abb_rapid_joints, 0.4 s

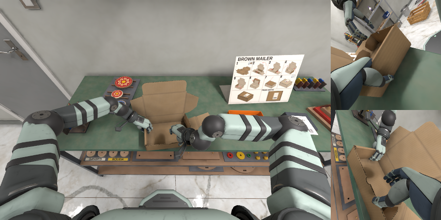R joints 78 37 93 133 70 46 -36, 401 -49 899, 5 5 -100, 87 50 7, 53, tips 12 6 104, 17 72 105, 4 72 105, -10 72 102. L joints 84 35 70 79 39 -33 -138, 482 113 814, -2 -7 -100, 16 98 -8, 2, tips 17 -36 104, 18 -52 105, 3 -49 103, -10 -46 102. Torso joints 745. Base. Head 0 52. Camera 128 1 1471, 61 0 -79, 0 -100 0
T_ROB_R: MoveAbsJ [77.6,37.3,93.3,132.9,69.8,45.8,-35.8], vmax, fine, tool0;
T_ROB_R: g_MoveTo 53.3;
T_ROB_R: Set_thumb [12.4,6.1,104.1];
T_ROB_R: Set_index [17.4,72.0,105.2];
T_ROB_R: Set_middle [3.7,72.2,105.3];
T_ROB_R: Set_ring [-10.1,72.0,102.2];
T_ROB_L: MoveAbsJ [83.8,35.3,69.6,78.6,39.3,-32.8,-137.5], vmax, fine, tool0;
T_ROB_L: g_MoveTo 2.4;
T_ROB_L: Set_thumb [16.6,-35.7,104.1];
T_ROB_L: Set_index [17.7,-52.0,105.3];
T_ROB_L: Set_middle [3.4,-49.5,103.1];
T_ROB_L: Set_ring [-9.9,-46.0,101.7];
Set_torso [745.2];
Set_base [0.0,0.0,0.0];
Set_head [0.1,52.1];

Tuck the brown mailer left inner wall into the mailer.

T_ROB_R: MoveAbsJ [71.2,49.5,89.5,133.9,54.4,48.0,-53.1], vmax, fine, tool0;
T_ROB_R: Set_thumb [12.5,6.2,104.1];
T_ROB_R: Set_index [17.5,72.4,105.1];
T_ROB_R: Set_middle [3.7,72.3,104.5];
T_ROB_R: Set_ring [-10.1,71.8,102.1];
T_ROB_L: MoveAbsJ [83.5,35.1,69.3,78.2,39.3,-32.9,-137.6], vmax, fine, tool0;
T_ROB_L: g_MoveTo 0.0;
T_ROB_L: Set_thumb [16.7,-66.7,85.2];
T_ROB_L: Set_index [16.5,-30.5,95.7];
T_ROB_L: Set_middle [3.6,-46.0,101.4];
T_ROB_L: Set_ring [-9.6,-44.5,101.2];
Set_torso [744.1];
Set_base [0.0,0.1,0.0];
Set_head [0.1,52.0];
